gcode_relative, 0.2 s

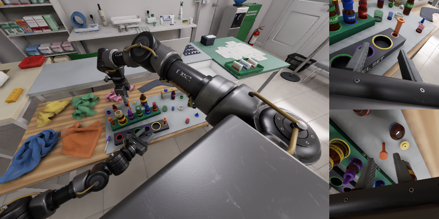R 674 -141 123, 0 0 -100, 81 -59 0, 35. L 398 -136 76, 37 -87 -31, -92 -39 0, 57. Base. Head -36 51. Camera 112 -44 638, 51 -37 -78, -59 -81 0

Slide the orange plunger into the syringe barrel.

T1 G91 G1 X-0.3 Y0.1 Z-11.0
